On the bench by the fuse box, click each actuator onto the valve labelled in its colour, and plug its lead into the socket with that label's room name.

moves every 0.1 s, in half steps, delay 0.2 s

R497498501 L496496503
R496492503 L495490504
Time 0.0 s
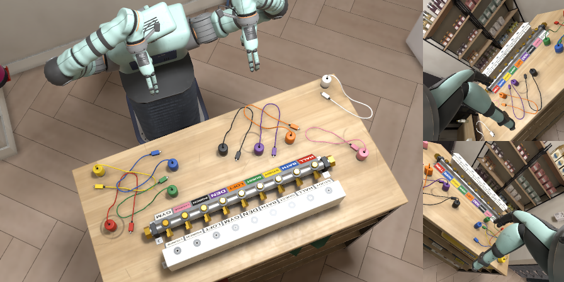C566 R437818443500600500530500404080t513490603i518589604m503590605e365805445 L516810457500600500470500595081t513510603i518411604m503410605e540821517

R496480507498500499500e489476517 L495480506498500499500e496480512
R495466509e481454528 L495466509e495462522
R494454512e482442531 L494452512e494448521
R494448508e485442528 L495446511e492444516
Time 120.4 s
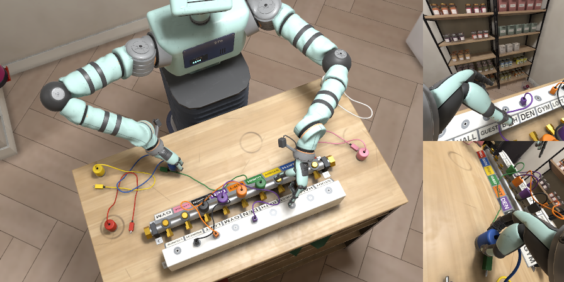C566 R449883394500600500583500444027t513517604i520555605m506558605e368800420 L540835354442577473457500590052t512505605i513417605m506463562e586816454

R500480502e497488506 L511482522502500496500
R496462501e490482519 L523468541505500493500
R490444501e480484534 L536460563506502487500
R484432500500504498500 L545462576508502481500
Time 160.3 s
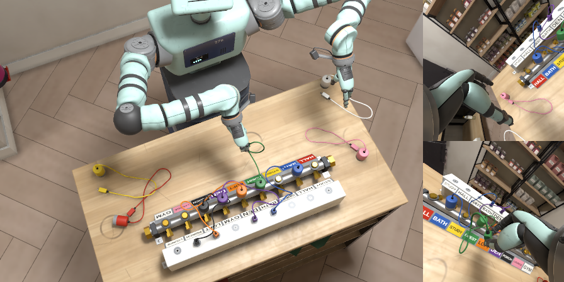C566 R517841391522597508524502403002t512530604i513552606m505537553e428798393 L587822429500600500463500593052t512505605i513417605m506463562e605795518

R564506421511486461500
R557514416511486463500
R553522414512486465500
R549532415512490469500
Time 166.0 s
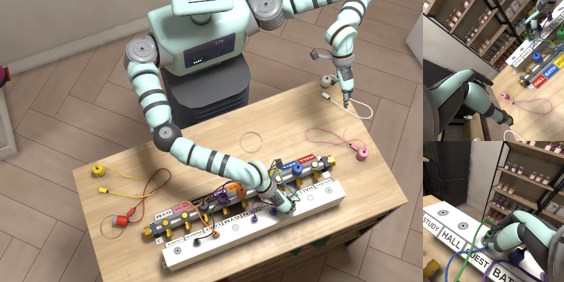C566 R548860350542589518545497411002t514529605i513551606m505537553e451823395 L587823429500600500463500593052t512505605i513417605m506463562e605795518

R496500503t500507497i501492496m500499502
Rt499493500i500505499m500499506
Rt499488500i499510499m500500508
R494492501t499487500i500510500
R490482499t499492500m500500504
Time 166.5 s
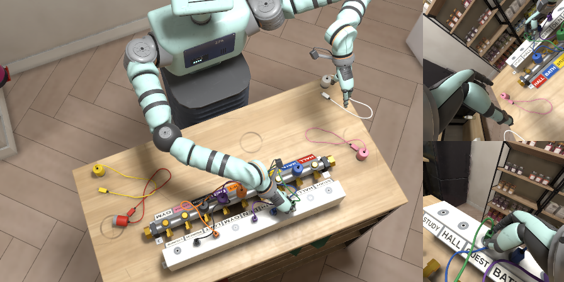C566 R548861350542589518545497411006t513527604i513554605m506536557e451823395 L587822429500600500463500593052t512505605i513417605m506463562e605795518

R484470496t500497500i500502500
R477460493m500500501e488490497
R473452491
R471450488
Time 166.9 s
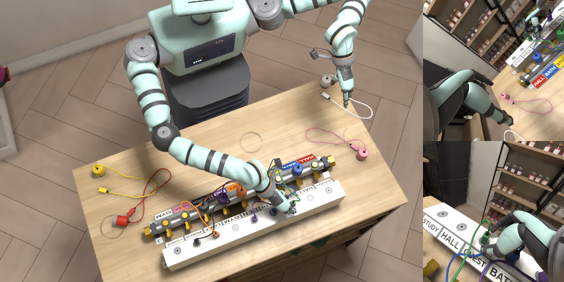C566 R546856349542589518545497411020t513517604i513562605m506536562e448821394 L587822429500600500463500593052t512505605i513417605m506463562e605795518

R477460491
R483470494
R490484499
hold
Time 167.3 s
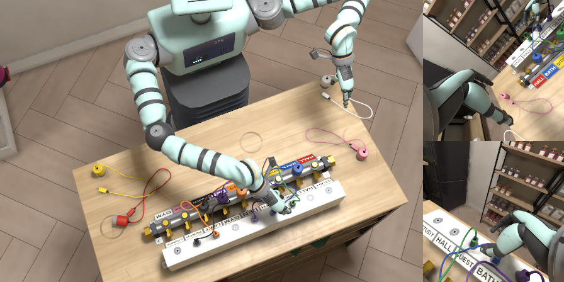C566 R541847347542589518545497411020t513517605i513562605m506536562e445817393 L587822429500600500463500593052t512505605i513417605m506463562e605795518

hold
hold
Rt500497501i500504501m499500504
Rt500489501i502512501m499504519
Rt500480500i504520500m498524536
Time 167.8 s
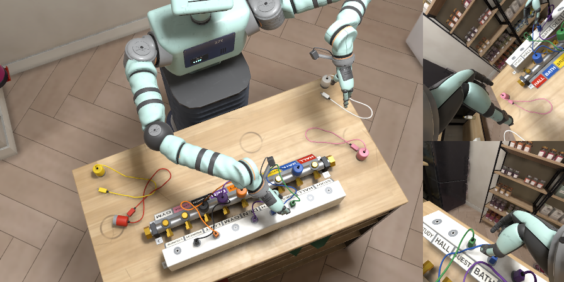C566 R541846347542589518545497411021t513516605i513563606m505536563e445816393 L587822429500600500463500593052t512505605i513417605m506463562e605795518

Rt500477498i505519499m500544537
Rt500483498i505513499m499547523
Ri504509498m502533507
Rt500496499m502516500
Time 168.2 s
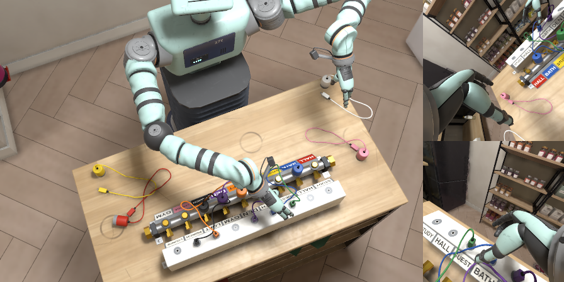C566 R541846347542589518545497411066t513496605i517583606m503566603e445816393 L587822429500600500463500593052t512505605i513417605m506463562e605795518

hold
hold
R475480509500504500500t500502501i500497501m500497500
R452464514500508502500t500508501i500492500m500491500
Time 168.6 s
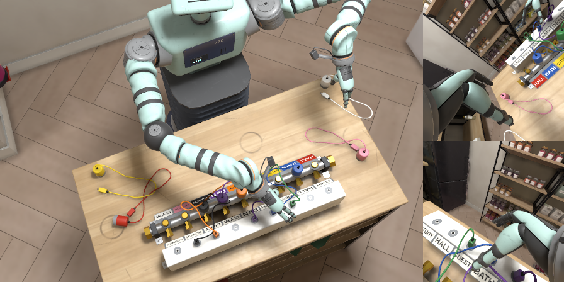C566 R541846347542589518545497411080t513489603i520587605m506590605e445816393 L587822429500600500463500593052t512505605i513417605m506463562e605795518

R433458520500514504500t500512501i500489500m500488500
R420458524500520504500t500506501i500498500m499500500
R410464529499528506500t500508502i500501500m500498500
R403474530499532510500t500499500i500498500m500496500
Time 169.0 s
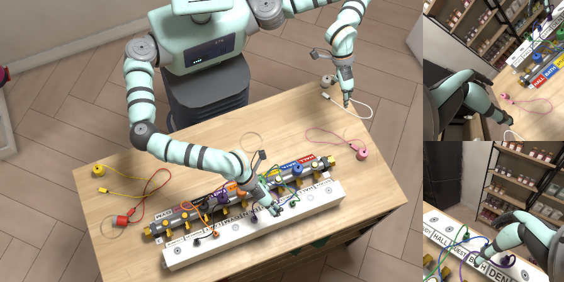C566 R528839350542590513535497406068t513498605i520578606m505581605e431810391 L587822429500600500463500593052t512505605i513417605m506463562e605795518

R401482530501536510500t500498499i500497500m500495500
R400488530501538510500t500499499i500497500m500496500
R400492530501538510500t500501499
R400496530503538510500
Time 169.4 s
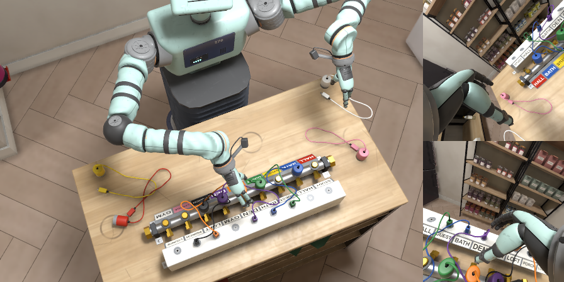C566 R507835356538592501509498400066t513499605i520577606m505578605e414801393 L587822429499600500463500593052t512505605i513417605m506463562e605795518

R398498529502540512500t500503500
R397500531502540512500t500506501i500498500m500496500
R399502532505540511500t500501500i500500499m500499500
R401504530505538511500t500505500i500499500m500497500
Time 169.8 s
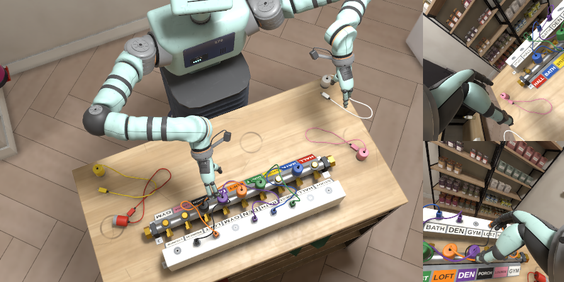C566 R485835362531595492480498402061t513502605i520576606m505576605e401794399 L587822429500600500463500593052t512505605i513417605m506463562e605795518

R402506528507538511500t500512499i500496500m500495499
R400508528507540511500t500499500i500501500m500502500
R400508530507540511500
R400510530507540509500t500493500
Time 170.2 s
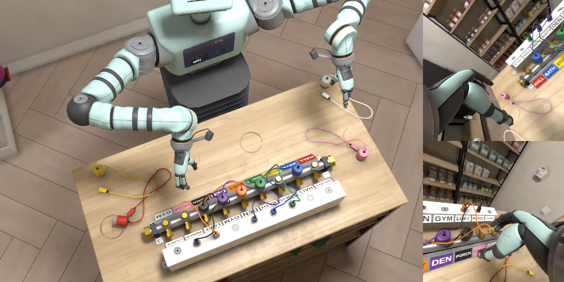C566 R463837368521597488453499412050t513510605i520573606m505572605e391791405 L587822429500600500463500593052t512505605i513417605m506463562e605795518

R400512528507540509500
R402514528509540509500
R402514528509540507500
R402516528509540507500
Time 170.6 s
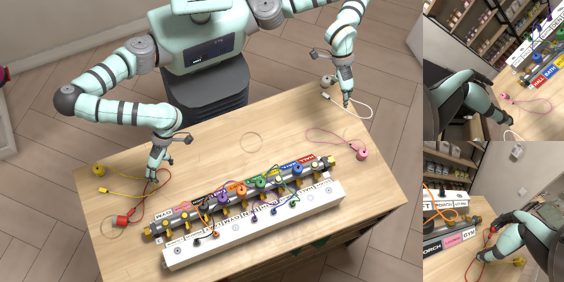C566 R442840373512599488429500429060t513503605i520576605m505576605e381790412 L587822429500600500463500593052t512505605i513417605m506463562e605795518

R402518528509538507500
R402522528509538507500
R402524526509540505500
R404526526509540505500
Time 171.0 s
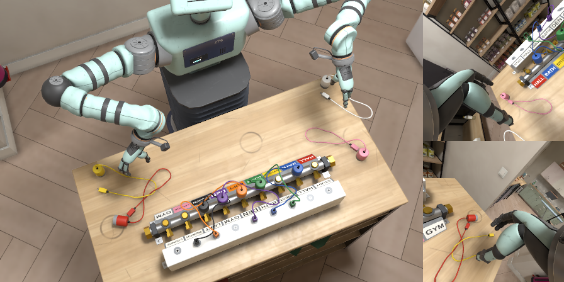C566 R420845379505599491412500453060t513503605i520576605m505576605e370793422 L587822429500600500463500593052t512505605i513417605m506463562e605795518

R406528526509536505500
R408532527510534503500
R414536524508528503500
R423540523506522503500
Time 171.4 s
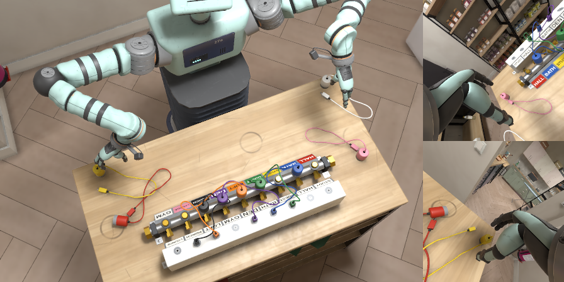C566 R402850384501600497403501475060t513503605i520576605m505576605e364796430 L586822429500600500463500593052t512505605i513417605m506463562e605795518

R437542518502514500500
R450542516500506500500
R462536513
R472526511
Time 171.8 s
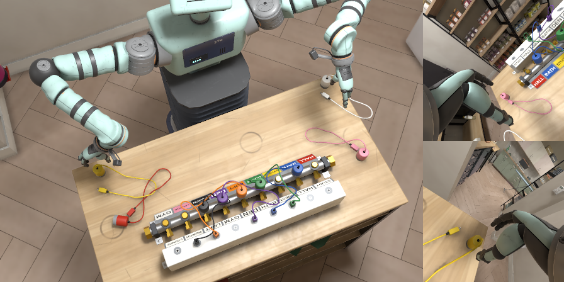C566 R386860388501600500401501490060t513503605i520576605m505576605e358799440 L586822429500600500463500593052t512505605i513417605m506463562e605795518

R483514506
hold
R500498502
hold
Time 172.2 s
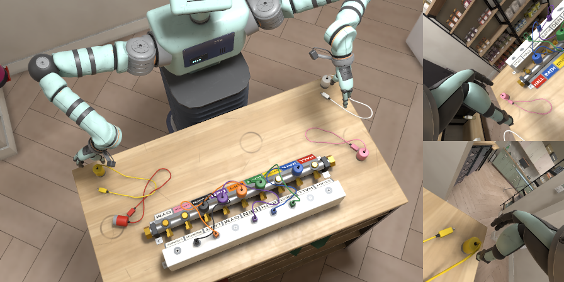C566 R381865390500600500401500490060t513503605i520576605m505576605e356799444 L586822429500600500463500593052t512505605i513417605m506463562e605795518

hold
hold
hold
R502498502
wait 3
R500514502t500503500i500495500m500495500
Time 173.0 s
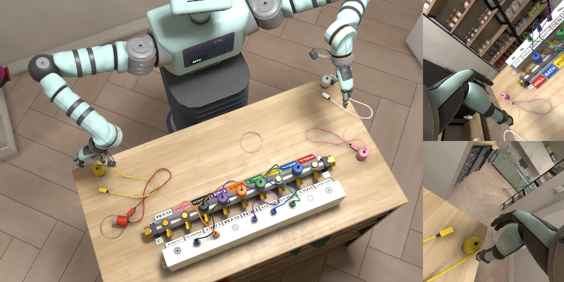C566 R381866390500600500401500490060t513503605i520576605m505576605e356799444 L586822429500600500463500593052t512505605i513417605m506463562e605795518

R500532500
R500544500i500495500m500495500
R500550500502500500500t500503500i500495500m500495500
R500546502i500495500m500495500
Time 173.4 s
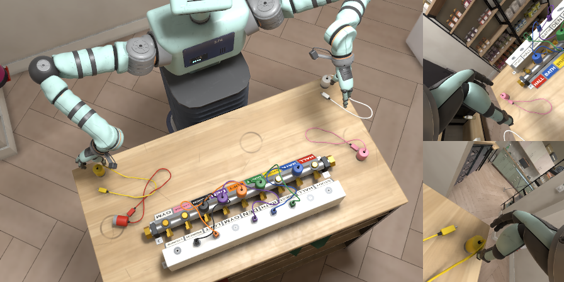C566 R382872389500600500401500490053t513505605i520571605m505572605e357800441 L586822429500600500463500593052t512505605i513417605m506463562e605795518

R500540502t500503500i500495500m500495500
R500532502498500500500t500503500i500495500m500495500
R500520502t500503500i500495500m500495500
R500508502t500503500i500495500m500495500
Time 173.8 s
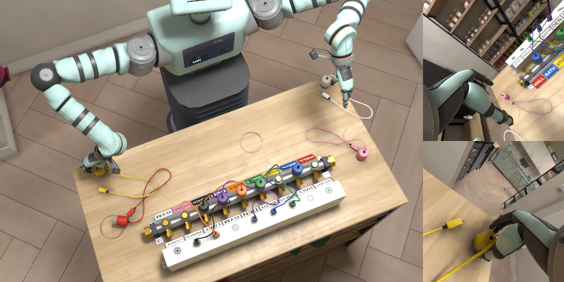C566 R381882389500600501401500490044t513508605i520565605m505566605e359800436 L586822429500600500463500593052t512505605i513417605m506463562e605795518

Rt500504500i500495500m500495500
Rt500504500i500495500m500495500
Rt500505500i500495500m500494500
Rt500505500i500494500m500499500
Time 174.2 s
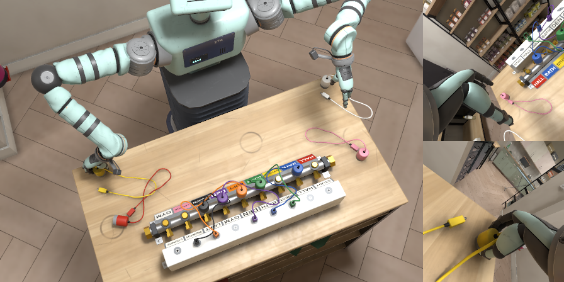C566 R381883389500600500401500490036t513512605i520560605m505561606e359801435 L586822429500600500463500593052t512505605i513417605m506463562e605795518

Rt500506500i500494500
Rt500508499i500496499m500495499
Rt501519496i499491497m500489497
Rt502523494i498488496m500487496
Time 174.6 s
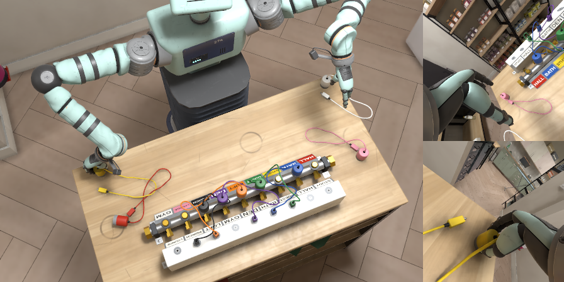C566 R381883389500600500401500490030t513514605i520557606m505559606e359801435 L586822429500600500463500593052t512505605i513417605m506463562e605795518

hold
Rt502523494m499487496
Ri498488496m499487495
R500494504t502525493i498487496m499486495
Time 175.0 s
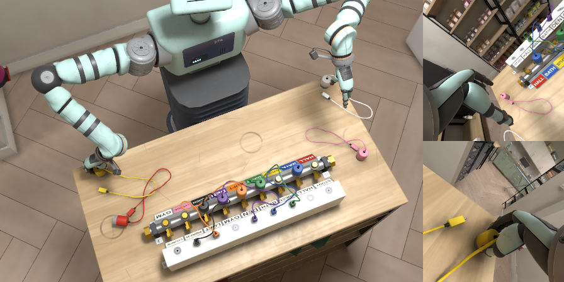C566 R382883389500600500401500490028t513516605i520556606m505557606e359801435 L586822429500600500463500593052t512505605i513417605m506463562e605795518

R503480504
R510460503t502526492i498486496m500486494
R521440507
R537428511t502528491i498485495m500485493
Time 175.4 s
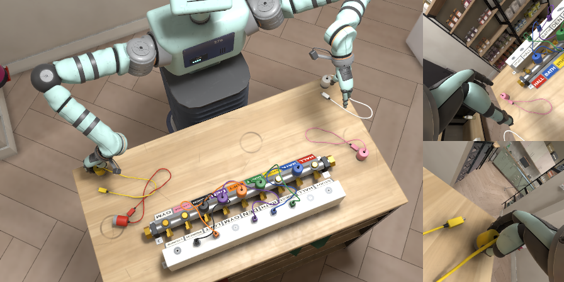C566 R382881390500600500401500490027t513516605i520556605m505557606e359800436 L586822429500600500463500593052t512505605i513417605m506463562e605795518

R557430513502498500500t502531490i498484495m500483493
R574440517502492500500
R590458521500486500500i497484495
R598472522500484500500t503532489i496483494m498482492
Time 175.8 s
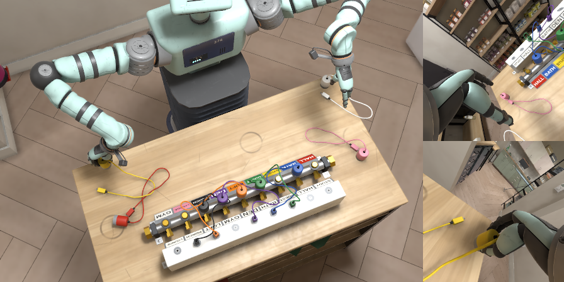C566 R392866392500600500401500488027t513516605i521555606m506556606e359799437 L586822429500600500463500593052t512505605i513417605m506463562e605795518

R600480523502480500500e556482424
R602484523502478500500e566478422
R602486521500478500500e578480421
R604486521500478498500
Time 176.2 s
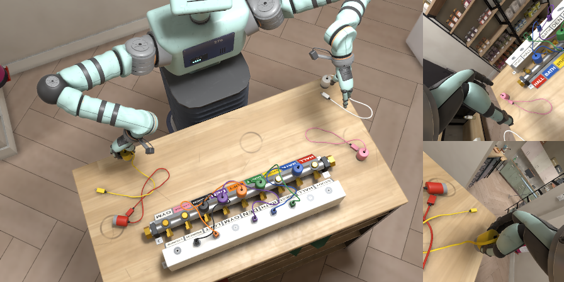C566 R416861397499600500404499473027t513516605i520555606m504556606e371795420 L586822429500600500463500593052t512505605i513417605m506463562e605795518

R605484517502478498500
R603482515502478498500
R603482515500478498500
R603480515500478498500
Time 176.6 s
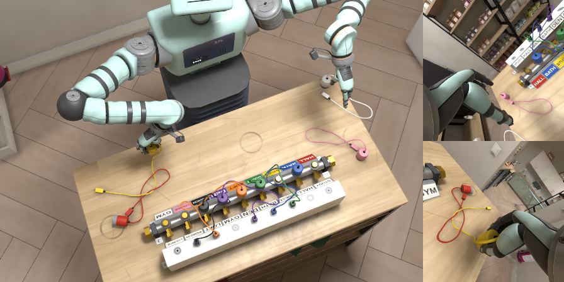C566 R438858400499600501409499458027t513516605i519555606m503556606e391792405 L587822429500600500463500593052t512505605i513417605m506463562e605795518

R603480515500478498500
R603478513500478498500
R603478511500478498500
R602478509500478498500
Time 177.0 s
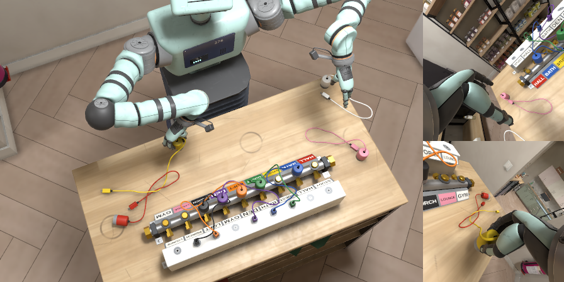C566 R461854403499600501418500443027t513516605i519555606m503556606e414789398 L587822429500600500463500593052t512505605i513417605m506463562e605795518

R602476507500478498500e591494501
R602476503500478498500e586490509
R601476497500476498500e583488516
R600476490500476498500
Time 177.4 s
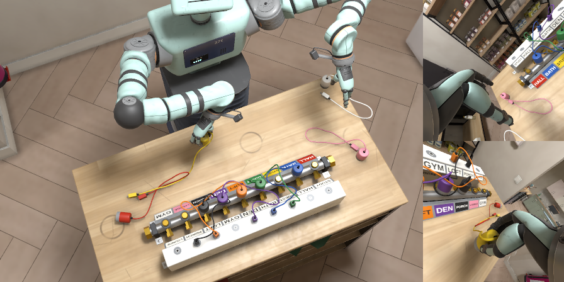C566 R483849404499600501428500431027t513516605i519555606m503556606e434785399 L587822429500600500463500593052t512505605i513417605m506463562e605795518

R599476484500478498500
R598474476500478498500
R593476463498478498500
R587476452498476498500
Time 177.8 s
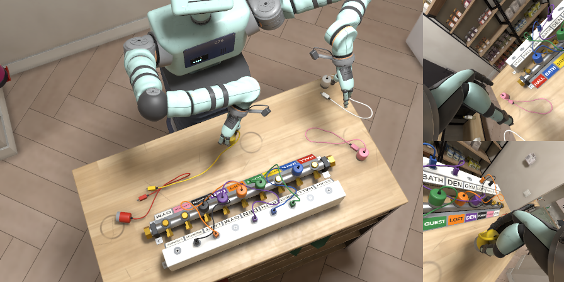C566 R505844400498600502440500420027t513516605i519555606m503556606e450783404 L587822429500600500463500593052t512505605i513417605m506463562e605795518

R578478441498476498500
R571486430498480498500e547528510
R564502427498484498500
R557520429498486498500
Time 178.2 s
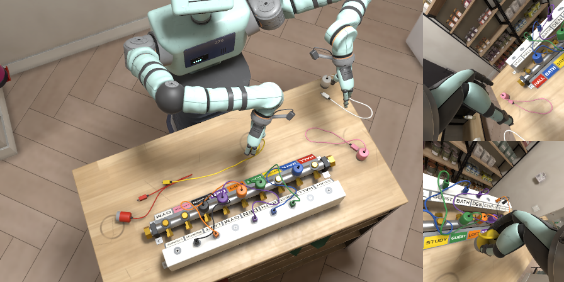C566 R523840388498600501454500411027t513516605i519555606m503556606e461785408 L587822429500600500463500593052t512505605i513417605m506463562e605795518

R546546441
R536568458498496498500
R529576477
R527568495
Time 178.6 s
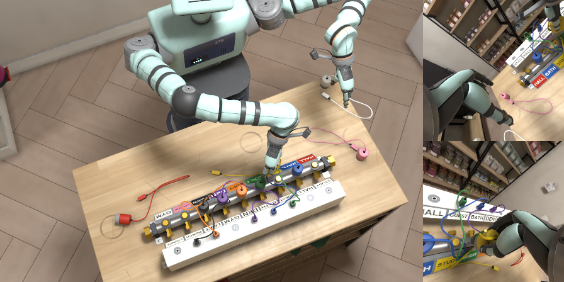C566 R534850375498600502459501409027t513516605i519555606m503556606e471796409 L587823429500600500463500593052t512505605i513417605m506463562e605795518

R524544505
R519520508
R511506507
R505500505
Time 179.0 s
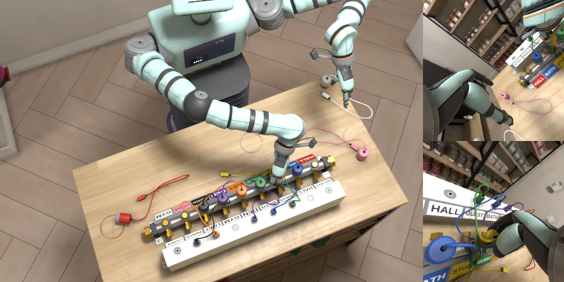C566 R540860375499600501460501409027t513516605i519555606m503556606e477805412 L587822429500600500463500593052t512505605i513417605m506463562e605795518

hold
hold
R496498501
hold
hold
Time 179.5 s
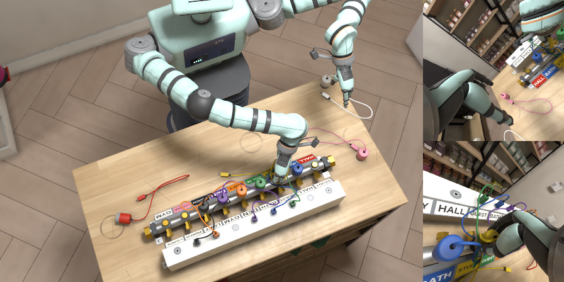C566 R541861375499600501460500408027t513516605i519555606m503556606e478806413 L587822429500600500463500593052t512505605i513417605m506463562e605795518

R498496502
hold
hold
hold
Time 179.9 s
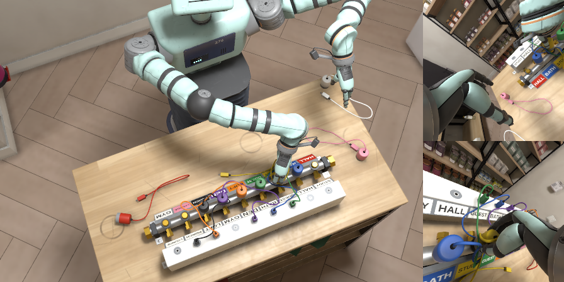C566 R541861375499600501460500408027t513516605i519555606m503556606e478806413 L587822429500600500463500593052t512505605i513417605m506463562e605795518

hold
R494496501
R492496501
R494496501
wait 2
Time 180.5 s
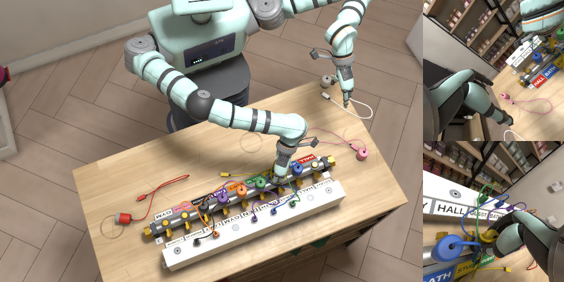C566 R541861375499600501460500408027t513516605i519555606m503556606e478806413 L587822429500600500463500593052t512505605i513417605m506463562e605795518

R496504501498500500500
R496512503496500500500
R496514503
R496512501
R498512502
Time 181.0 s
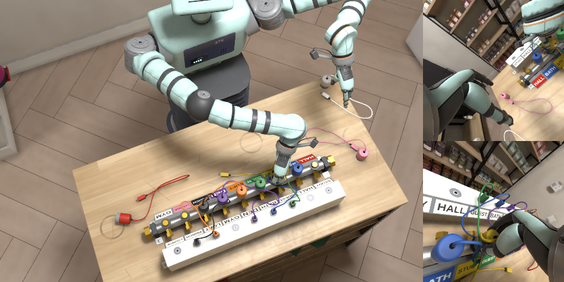C566 R541863375499600499460499408027t513516605i519555606m503556606e478807412 L587822429500600500463500593052t512505605i513417605m506463562e605795518

R498512502
R496510501
R496508501
R498512502
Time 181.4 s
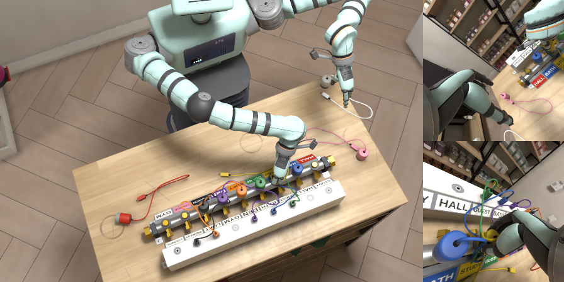C566 R541866375499600499460499409027t513516605i519555606m503555606e478808412 L587822429500600500463500593052t512505605i513417605m506463562e605795518

R498516502
R498518502
R498522502
hold
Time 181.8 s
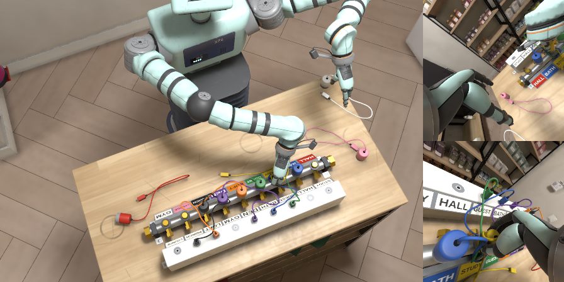C566 R541867375500600499460499409026t514516605i519555606m503555605e478809412 L587822429500600500463500593052t512505605i513417605m506463562e605795518

hold
R498508504
R498498504
R498494504
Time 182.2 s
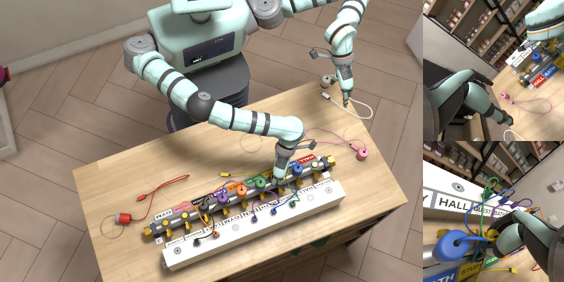C566 R541867375500600499460499408026t514516605i519555606m503555605e478809412 L587822429500600500463500593052t512505605i513417605m506463562e605795518

R498492504
R498492504
hold
hold
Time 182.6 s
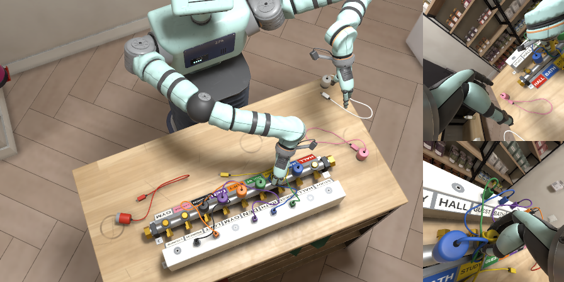C566 R541866375499600499460499408027t514516605i519555606m503555606e478808412 L587823429500600500463500593052t512505605i513417605m506463562e605795518

hold
R498496504t502529491i499486495m501486494
Rt500515497i500498499m501498498
Rt499497500i500512500m501512500
R498498502t499491500i501516500m501515500
Rt499489499i500516499m502516499
R496496500i500509499m501508499
